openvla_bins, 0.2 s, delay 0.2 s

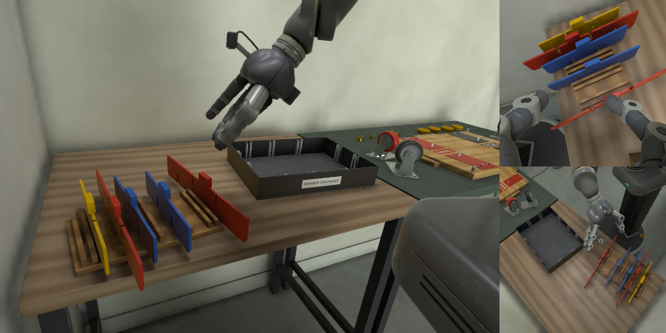R -50 -61 568, -63 77 7, -16 -22 96, 72, tips 0 -57 176, 30 125 157, 0 39 178, -30 125 157. Camera 367, 7 -92 -40

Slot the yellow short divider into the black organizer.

103 135 122 138 117 116 88 128 134 128 128 128 128 128 128 128 128 128 128
